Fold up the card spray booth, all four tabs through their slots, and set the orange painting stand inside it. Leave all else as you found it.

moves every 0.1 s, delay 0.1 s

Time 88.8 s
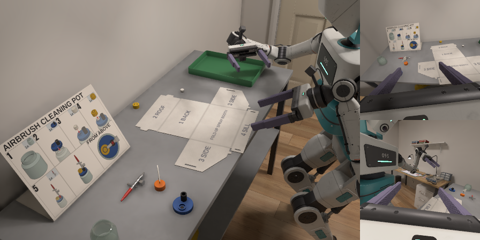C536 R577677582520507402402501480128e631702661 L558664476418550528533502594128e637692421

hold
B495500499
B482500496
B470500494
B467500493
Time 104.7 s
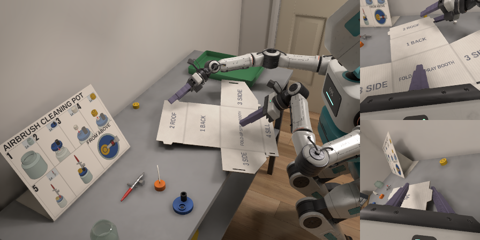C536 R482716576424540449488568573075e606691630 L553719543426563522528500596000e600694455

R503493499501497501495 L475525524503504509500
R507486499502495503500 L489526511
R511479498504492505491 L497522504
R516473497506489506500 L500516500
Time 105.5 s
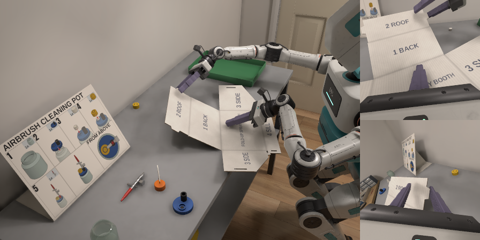C536 R495697575433538436458553574056e610686641 L546727549420553526531500595000e599702457

R533476495509485508494
R536480494510485508500
R539482494511484507494
R541486494513482506500
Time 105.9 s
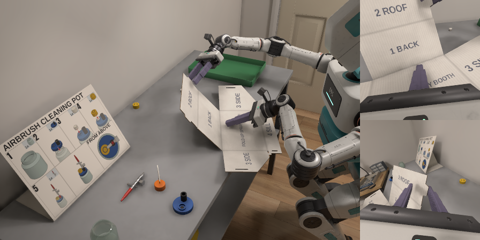C536 R511687574443540428437535569045e616683649 L546727549420553527531500595000e599702457

R542490494515481506493
R541495495515480507500
R539498496515479508491
R536501497515478509500
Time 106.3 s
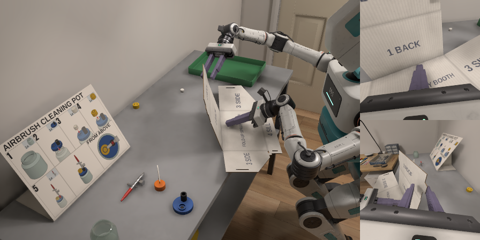C536 R529683574459550424416512553030e619680653 L546727549420553527531500595000e599702457

R533502498515477511491e505492503
R529504500514477512500e502494501
R525505500512478511495
R518506500510482509500
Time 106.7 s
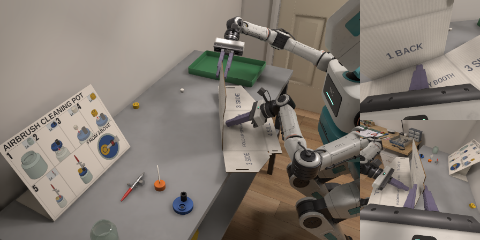C536 R543684574474559424403487522017e620678654 L546727549420553527531500595000e599702457

R512505499508486507483
R505503500504492504500
hold
hold
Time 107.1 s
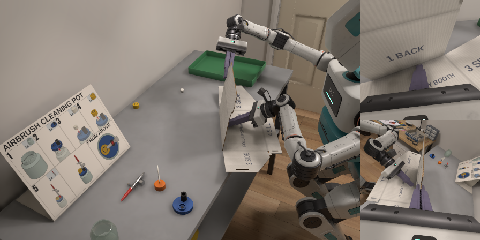C536 R547685574481563425403479507003e620678653 L546727549420553526531500595000e599702457

hold
hold
R498502500500500505500
R498502500501498511500
R498504500501498517500
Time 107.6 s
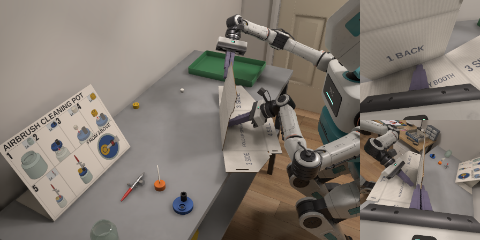C536 R547685574479562425404474506002e621679655 L546727549420553527531500595000e599702457

R499505500502499522500
R499508500502500526500
R498510500502500528500 L502513497
R499511500502499529500 L507503487498499496500
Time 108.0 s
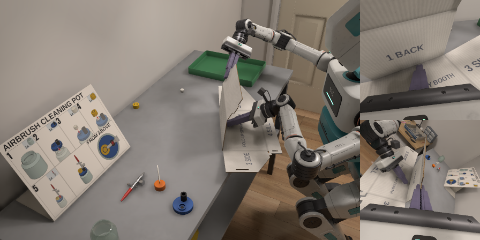C536 R547686574460553426418443504002e629685665 L546727549420553527531500595000e600702456

R499512500502499528500 L512491474
R501513500502499528500e526518518 L510480460499499497500
R504513499503499527500e524516516 L507475450499500497500
R504513498503499526500 L501481444499502497500
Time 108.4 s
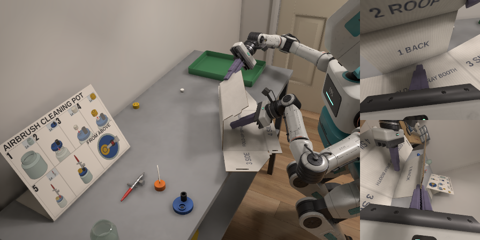C536 R547688574440531426451413503002e640693674 L551722536422557525530500595000e607697443

R503513499503499524500 L496487441499503498500e545490445
R502513499503499522500 L495490440499503499500
R502512499503500520500 L495489440499503499500
R501511499502500515500 L495490440499503498500
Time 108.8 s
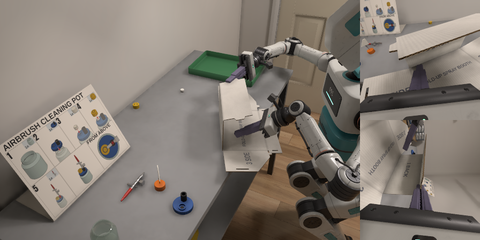C536 R548692574433508427487401501002e646700677 L551716510424559528535500594000e629694421

R501509499501500508500 L494489440
R500507499501500503500 L494490441499502499500
L494491441499503499500
L494493441499504499500
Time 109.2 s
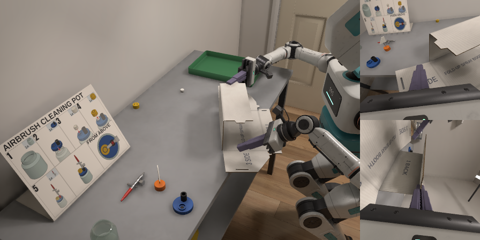C536 R549693574432499427501400501002e647703677 L549711484426561530538500592000e651692412

L495498444499503498500
L496514455500502499500
L497531470
L499537490
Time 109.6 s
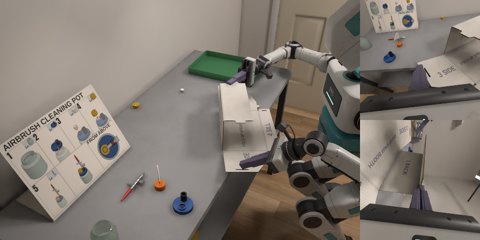C536 R549693574432499427501400501002e647703677 L548713462429562533542499591000e663692409

L500533506
L501521508
hold
hold
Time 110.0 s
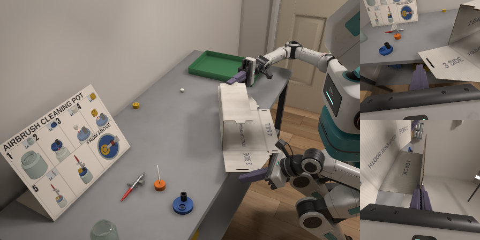C536 R548693574432499427501400501002e647703676 L548725463428562533542500591000e665692409

hold
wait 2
L499501501
L498501501
hold
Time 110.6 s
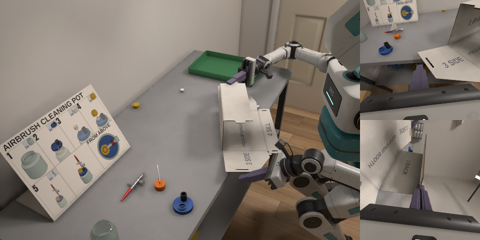C536 R548693574432499427501400500002e647703677 L548725463429562533542500591000e664692409

hold
hold
L500500505
R500505499500499498500 L500497511500499500500
L502485513499498499500
